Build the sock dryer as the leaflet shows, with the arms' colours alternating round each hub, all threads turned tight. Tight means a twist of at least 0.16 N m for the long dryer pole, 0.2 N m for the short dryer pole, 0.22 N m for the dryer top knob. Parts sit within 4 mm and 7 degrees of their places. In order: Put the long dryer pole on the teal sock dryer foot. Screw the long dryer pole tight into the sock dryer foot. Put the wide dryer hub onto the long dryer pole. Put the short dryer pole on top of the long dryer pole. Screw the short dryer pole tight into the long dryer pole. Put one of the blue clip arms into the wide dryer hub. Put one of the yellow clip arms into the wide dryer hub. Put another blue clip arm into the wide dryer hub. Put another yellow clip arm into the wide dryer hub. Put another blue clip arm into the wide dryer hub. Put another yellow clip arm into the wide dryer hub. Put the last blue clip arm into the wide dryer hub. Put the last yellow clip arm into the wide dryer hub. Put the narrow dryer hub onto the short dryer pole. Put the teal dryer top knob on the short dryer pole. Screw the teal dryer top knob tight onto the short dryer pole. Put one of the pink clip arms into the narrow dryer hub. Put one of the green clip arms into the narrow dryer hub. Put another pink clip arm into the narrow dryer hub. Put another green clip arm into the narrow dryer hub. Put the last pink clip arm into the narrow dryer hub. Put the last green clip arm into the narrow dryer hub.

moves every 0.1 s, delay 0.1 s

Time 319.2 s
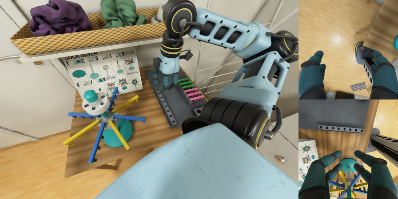C555 R519575325494600497538500408028t518478631i519522631m481522631r481478631e595543320 L381583235500600500579500561112t519566631i519434631m481434631r481566631e398535161 E462554

R559541523500503499500e531547446
R560541523e529525441
R560541523501503498500e526507442
R560541523e522493446
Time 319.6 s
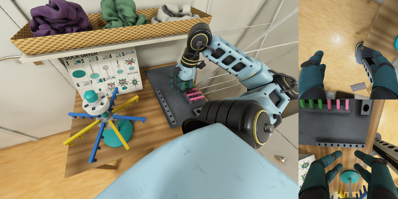C555 R542592334493600497535499406028t518478631i519522631m481522631r481478631e609564297 L381583235500600500579500561112t519566631i519434631m481434631r481566631e398535161 E462554

R561541523501503499500e515493453
R561541523e510497461
R559542523501502499500e505502472
R554541520501502499500e503502480
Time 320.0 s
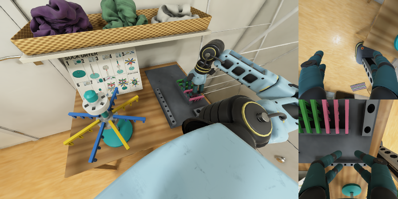C555 R560604341493600497532499405028t518478631i519522631m481522631r481478631e612562285 L381583236500600500579500561112t519566631i519434631m481434631r481566631e398535161 E462554

R547537517e501502488
R536532513e501502492
R524528509501501499500
R513525505
